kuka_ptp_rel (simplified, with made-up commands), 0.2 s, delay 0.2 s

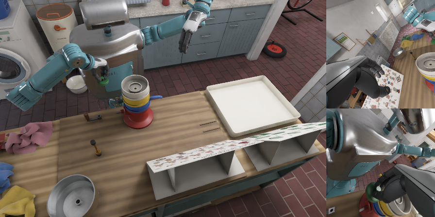R joints 107 47 -56 122 136 -87 -27, 297 -127 1130, 0 -1 -100, -44 90 0, 10, tips 15 33 124, 24 58 125, 7 58 126. L joints 137 44 -74 74 119 -89 -9, 497 200 1314, 10 -14 -98, -56 81 -18, 37, tips 15 -21 124, 24 -73 125, 7 -73 125. Torso joints 239. Base. Camera 1018 -246 1767, -51 35 -79, 52 85 4

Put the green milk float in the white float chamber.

R: PTP_REL {A1 2.51, A2 -8.14, A3 -2.04, A4 -9.09, A5 -2.47, A6 -0.80, A7 -0.65}
R: GRIP(0.0)
L: PTP_REL {A1 -0.19, A2 0.12, A3 -0.03, A4 0.21, A5 -0.02, A6 0.14, A7 -0.01}
L: GRIP(36.3)
SET_torso({t1 1.1})
